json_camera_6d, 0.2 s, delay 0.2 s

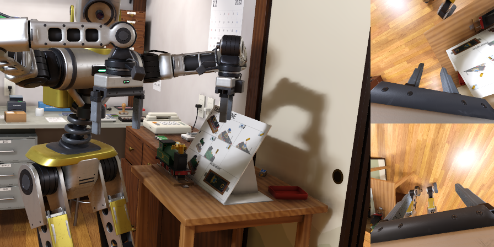R -159 6 1090, -7 98 19, -66 9 -75, 110. L 119 -19 1386, -7 98 18, 33 -14 93, 42. Base. Camera 537, 7 -98 -19
{"right": {"position": [-0.159, 0.006, 1.090], "rotation": [0.750, 0.177, -0.638, -0.658, 0.091, -0.748], "gripper": 0.110}, "left": {"position": [0.119, -0.019, 1.386], "rotation": [-0.940, -0.126, 0.318, 0.334, -0.145, 0.931], "gripper": 0.042}, "base": [0.000, 0.000, 0.000]}

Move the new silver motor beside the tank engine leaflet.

{"right": {"position": [-0.159, 0.006, 1.090], "rotation": [0.750, 0.177, -0.638, -0.657, 0.090, -0.748], "gripper": 0.110}, "left": {"position": [0.162, -0.029, 1.479], "rotation": [-0.997, -0.078, -0.005, 0.010, -0.188, 0.982], "gripper": 0.042}, "base": [0.000, 0.000, 0.000]}
